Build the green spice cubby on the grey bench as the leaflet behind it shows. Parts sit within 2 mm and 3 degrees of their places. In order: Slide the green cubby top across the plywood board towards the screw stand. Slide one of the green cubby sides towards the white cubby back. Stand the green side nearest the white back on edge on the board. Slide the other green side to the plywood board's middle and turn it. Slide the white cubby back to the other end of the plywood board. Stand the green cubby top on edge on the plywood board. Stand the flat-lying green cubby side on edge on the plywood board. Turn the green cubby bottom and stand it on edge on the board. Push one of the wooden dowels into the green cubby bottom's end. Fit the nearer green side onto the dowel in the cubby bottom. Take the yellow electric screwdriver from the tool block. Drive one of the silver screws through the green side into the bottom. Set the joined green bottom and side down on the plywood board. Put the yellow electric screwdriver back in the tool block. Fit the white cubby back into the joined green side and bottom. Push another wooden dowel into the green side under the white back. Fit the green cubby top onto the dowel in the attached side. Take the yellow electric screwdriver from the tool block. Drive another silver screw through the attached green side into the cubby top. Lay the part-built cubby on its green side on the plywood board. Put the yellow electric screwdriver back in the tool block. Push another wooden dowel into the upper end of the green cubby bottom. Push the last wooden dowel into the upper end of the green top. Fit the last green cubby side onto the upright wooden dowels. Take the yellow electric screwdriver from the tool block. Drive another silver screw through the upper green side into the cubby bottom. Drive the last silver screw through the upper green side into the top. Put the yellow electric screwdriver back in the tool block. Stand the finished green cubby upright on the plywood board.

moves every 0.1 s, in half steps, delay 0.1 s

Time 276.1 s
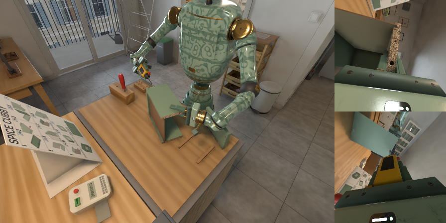C544 R468622468539499408562426527042e468619587 L507621388407498537502400500016e609619419

R507500481 Le490508507
R508498483 L501510502501502497500
R509498485 L500510504501504497500
R511498480 Le489506505
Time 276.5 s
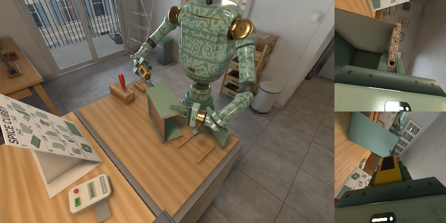C544 R469622465539499408562426527042e467620584 L507621388407498537502400500016e608620420

R513498475
R514500472 L497510508499506498500e485508505
R514500472 Le483506506
R514498474 L494510516499510498500
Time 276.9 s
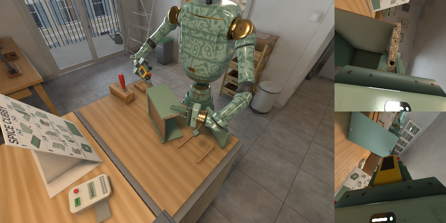C544 R469622463539499408562426527042e467621583 L507621386407498536502400499016e606621421

R515498476 Le482504504
hold
hold
hold
